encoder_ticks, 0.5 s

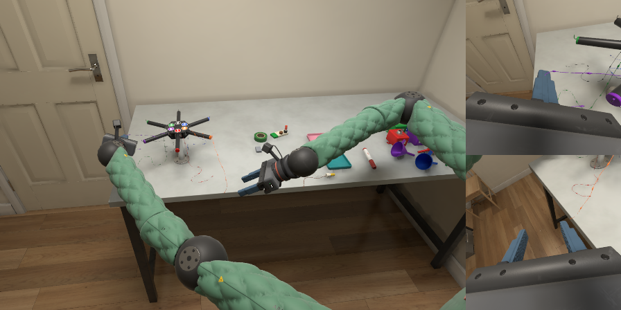R joints 94 44 -96 124 -138 52 68, 765 -13 925, 68 46 -57, 53 -85 -5, 60. L joints 81 10 -56 24 -73 35 -75, 1268 115 941, 74 -59 -31, -67 -66 -34, 0. Torso joints 517. Camera 305 541 1582, 54 -59 -60, -73 -68 1
3117,2546,952,3455,473,2639,2826,60,2969,2157,1406,2325,1221,2445,1196,0,517

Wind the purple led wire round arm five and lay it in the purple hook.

3116,2546,952,3454,473,2639,2825,60,2943,2142,1422,2310,1238,2450,1154,0,517
